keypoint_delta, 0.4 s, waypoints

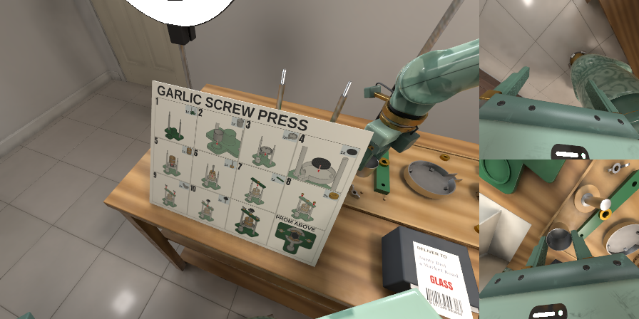R 304 394 316, 1 100 0, 88 -1 47, 45. L -376 646 -63, 0 100 0, 97 0 23, 110. Base. Camera 1302, 0 78 63, 100 0 0

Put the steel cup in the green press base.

R375498567516499494481500509 L500500500500500500500501500 B500500500
